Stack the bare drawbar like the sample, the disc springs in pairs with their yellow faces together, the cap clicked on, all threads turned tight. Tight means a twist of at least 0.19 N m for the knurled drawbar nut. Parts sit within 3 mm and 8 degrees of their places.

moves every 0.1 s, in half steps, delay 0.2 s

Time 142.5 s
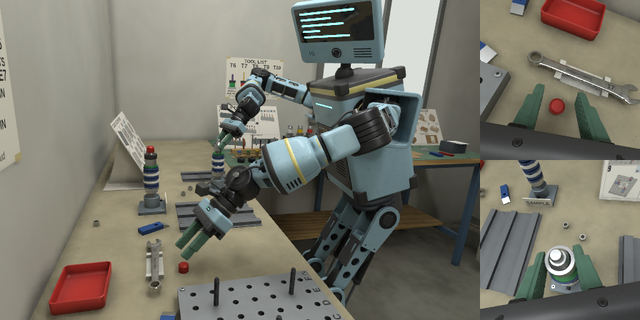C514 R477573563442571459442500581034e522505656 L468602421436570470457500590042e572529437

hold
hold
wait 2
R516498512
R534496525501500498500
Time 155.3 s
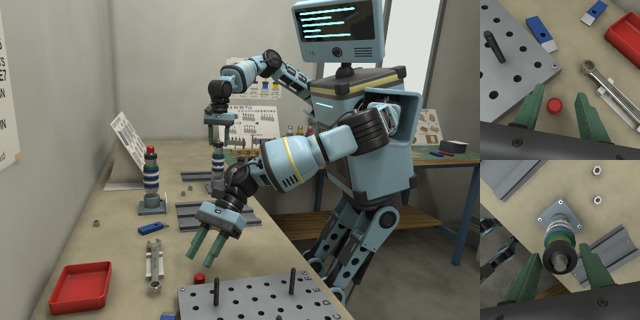C514 R479569564500600500402500518050e529487617 L479602410458571443420500560042e572529437

R498502503502390501500
R497498501500386500500
R501500498500384500500e490520513
R500500500500386500500
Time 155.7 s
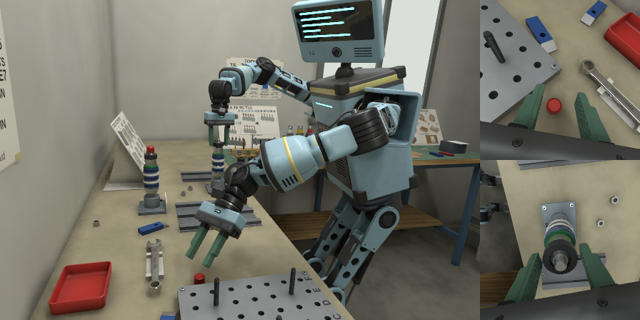C514 R479569564499600501412500452050e523495624 L479601410458571443420500560042e572529437

R500500500502386501500e492518509
R500502500502386501500
R500500500500384500500e493516508
R500500500500384500500
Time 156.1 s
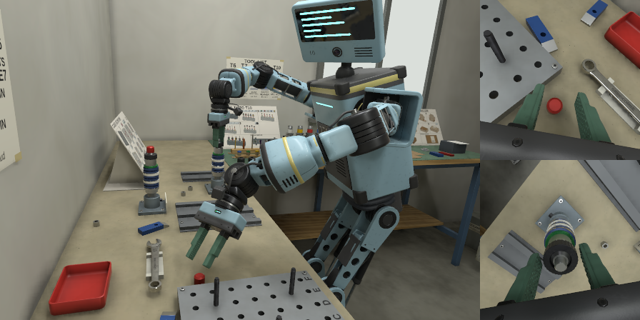C514 R479569564499600500470500405050e521500627 L479602410458571443420500560042e572529437

R500500500502386501500e496514507
R500502500502386501500
R500500500500384500500e495512504
R500500500500384500500
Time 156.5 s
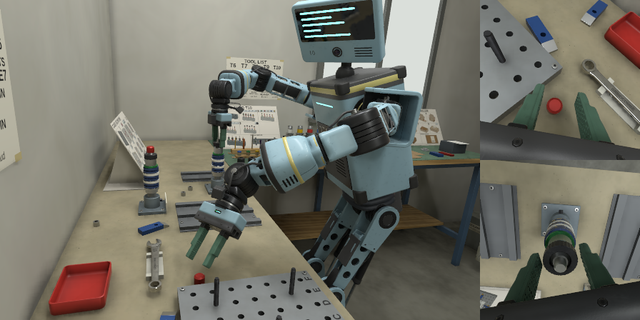C514 R479569564499600500553500415050e520503629 L479602410458571443420500560042e572529437

R500498500502386501500
R500500500502386501500e496514502
R501502498500384500500
R501500498500384500500e498512503
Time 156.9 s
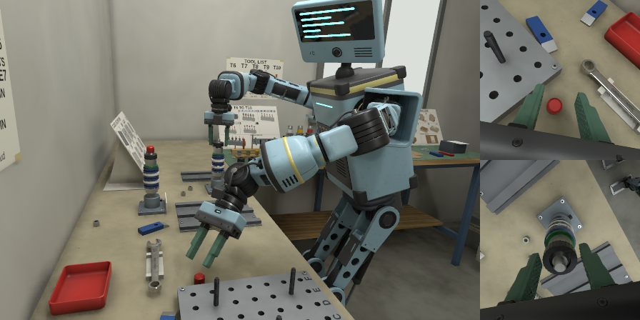C514 R480569564500600500600500497050e519507630 L479601410458571443420500560042e572530437

R500500500501386503500
R500500500501386503500e497510501
R500502500502384501500
R498500499500384500500e498510499
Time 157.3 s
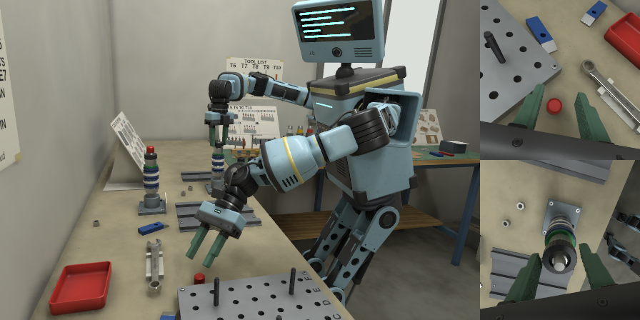C514 R480569564499600499566501575050e518510631 L479601410458571443420500560042e572529437

R500500500500386500500
R500498500502394501486
R502502501502432501500e498506499
R500500500500476500500
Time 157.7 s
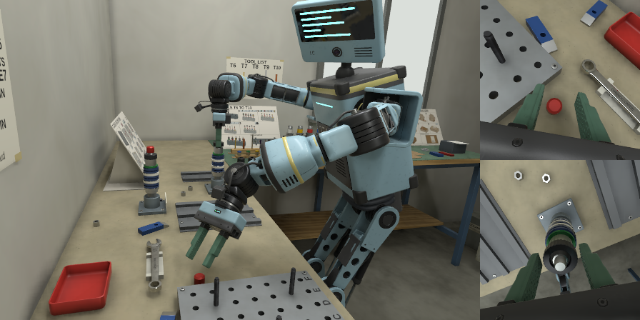C514 R479569564500600499496501600050e518512631 L479602410458571443420500560042e572529437

R500500500
R500500500500508500500
R500500500500548500500
R500500500498590499500e502488501
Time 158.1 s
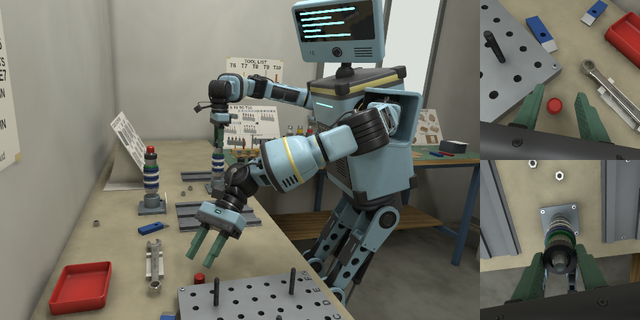C514 R480569564500600500467500594041e517513631 L479602410458571443420500560042e572529437

R500500500498606499500
R500500500498610499500
R500500500498612499500e503488499
R500500500498612499500
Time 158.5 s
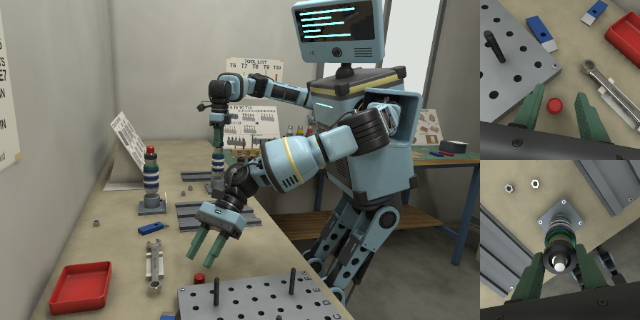C514 R480569564500600500531500595041e518511631 L479602410458571443420500560042e572530437

R500500500500610500500e504486498
R500500500500610500500
R500500500498612499500e503486499
R500500500498612499500
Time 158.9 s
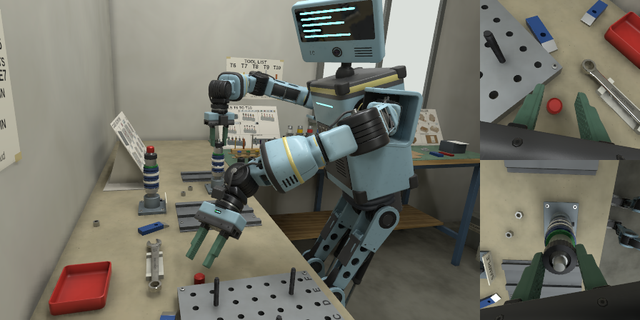C514 R479570564500600499587501549040e518509631 L479602410458571443420500560042e572529437

R501500503500610500500e504486498
R501500503500610500500
R502500501498612499500e505484496
R502500501498612499500
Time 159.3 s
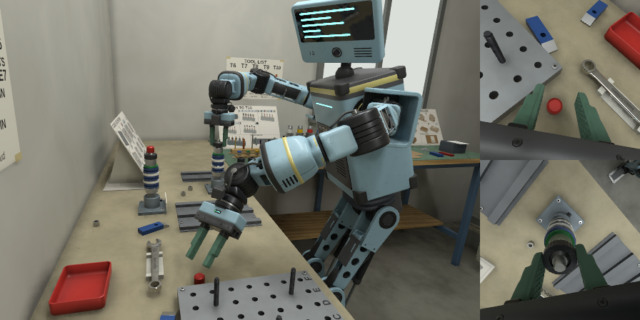C514 R479570564499600500591501459040e519506630 L479601410458571443420500560042e572530437

R502500501499612497500e505484491
R502500501499610497500
R502500501498610499500e507480492
R502500501498612499500
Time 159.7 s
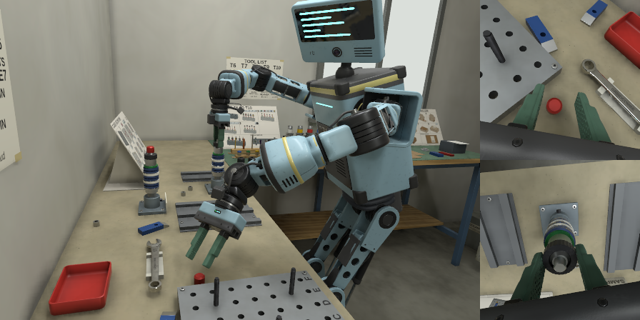C514 R479570564499600500529500404040e520503629 L479602410458571443420500560042e572529437

R502500501498612499500
R502500501498612499500e508480491
R502502501498610499500
R502502501498610499500
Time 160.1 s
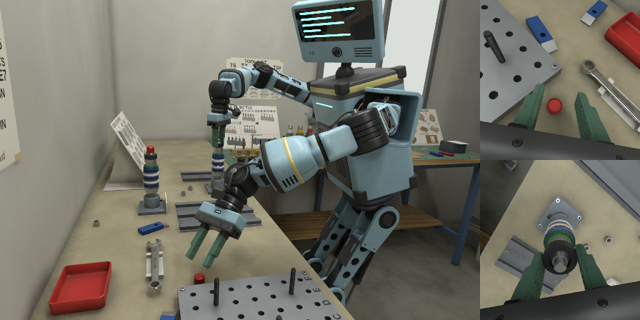C514 R479570564499600501448500414040e521499627 L479602410458571443420500560042e572529437

R502502501498612499500e510480487
R502502501498612499500
R502502501500610500500
R502502501500602500500e511480486
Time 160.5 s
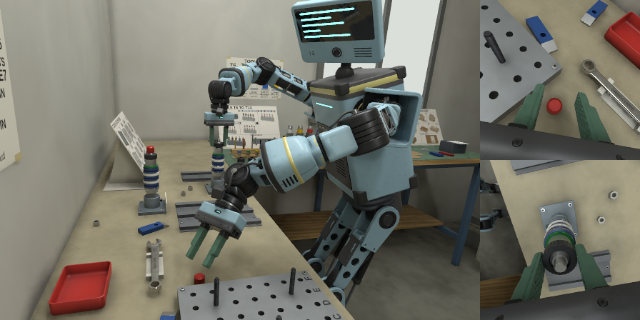C514 R479570564500600500402500481040e523495624 L479601410457571443420500560042e572530437

R502502501500564500500
R500502500500524500500
hold
hold
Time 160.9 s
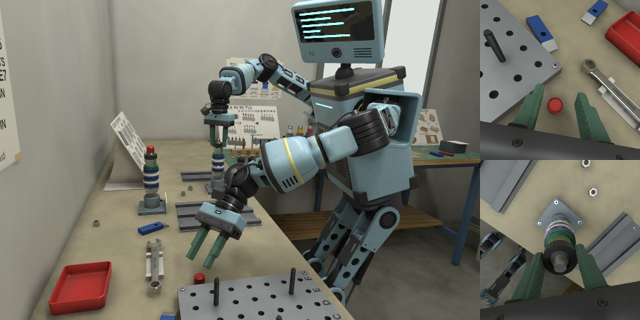C514 R479570564500600500408500539040e525492621 L479602410458571443420500560042e572530437

R500502500500498500510
hold
R499500502
R500498500500500500500
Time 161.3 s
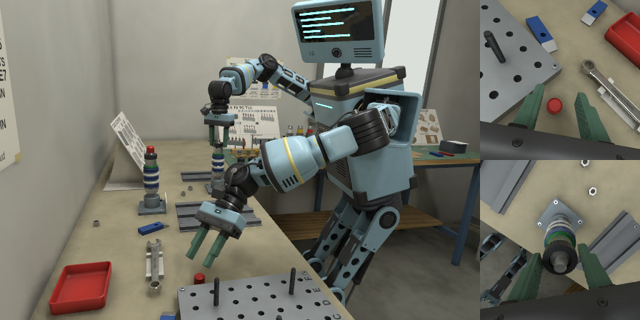C514 R480570564500600500408500540050e525492621 L479602410458571443420500560042e572530437

R500498500500492500500
R500500500500450500500
R500500500500408500500e490516513
R500500500502388501500
